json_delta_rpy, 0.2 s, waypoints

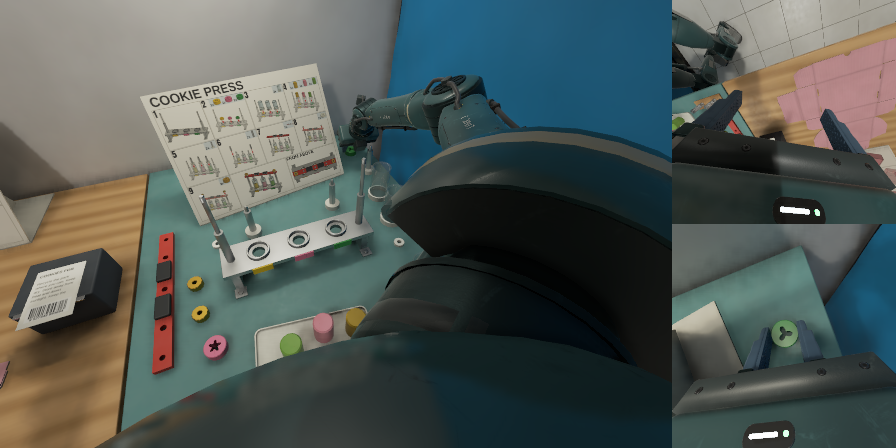R 528 -715 25, 48 -37 -80, -61 -80 1, 35. L 431 340 296, 0 0 -100, 88 48 0, 110. Base. Head -52 47. Camera 79 -63 503, 42 -54 -73, -79 -62 0

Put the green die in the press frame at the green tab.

{"right": {"position": {"x": -0.8, "y": -0.6, "z": 35.0}, "grip": 0.27}}
